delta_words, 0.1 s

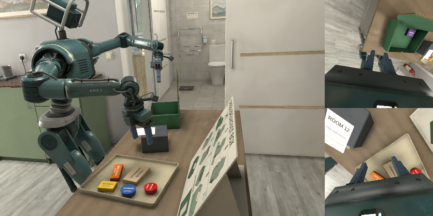R -101 410 901, 11 98 14, 73 2 -68, 70. L -43 339 1561, -2 94 -34, -1 -35 -94, 24. Base. Camera 522, -2 31 95, 100 6 0

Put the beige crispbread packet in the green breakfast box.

R left 14 down 19 near 56 ccw 11 L right 0 B500500500
